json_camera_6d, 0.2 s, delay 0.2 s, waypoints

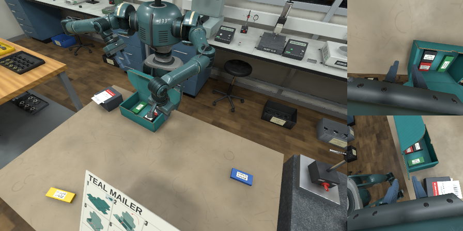R -269 -285 917, 43 78 45, -55 62 -55, 36. L -52 -1 801, 3 51 86, -79 -51 33, 34. Base. Camera 719, 3 -68 -74
{"right": {"position": [-0.269, -0.285, 0.917], "rotation": [0.714, 0.010, -0.700, -0.551, 0.624, -0.553], "gripper": 0.036}, "left": {"position": [-0.052, -0.001, 0.801], "rotation": [-0.607, 0.694, -0.387, -0.794, -0.511, 0.329], "gripper": 0.034}, "base": [0.000, 0.000, 0.000]}

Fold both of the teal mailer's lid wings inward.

{"right": {"position": [-0.269, -0.285, 0.918], "rotation": [0.717, 0.009, -0.697, -0.551, 0.619, -0.560], "gripper": 0.036}, "left": {"position": [0.050, -0.061, 0.751], "rotation": [-0.967, -0.030, -0.254, -0.136, -0.781, 0.609], "gripper": 0.034}, "base": [0.000, 0.000, 0.000]}
